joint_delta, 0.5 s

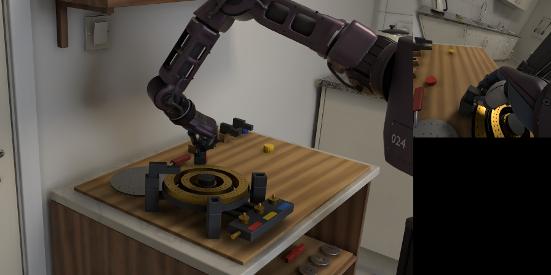R joints -50 130 -16 89 -53 72 19, 248 -522 131, -15 -36 -92, -94 34 3, 9, tips 13 29 105, 20 50 105, 5 50 105, -8 35 47, -18 35 43. Torso joints 759. Base. Camera 846 595 613, -45 -82 -34, -88 46 5

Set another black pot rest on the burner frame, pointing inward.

R482496510494499494503501t500498500i500502500m500501500r500499500l500500500 B500500500
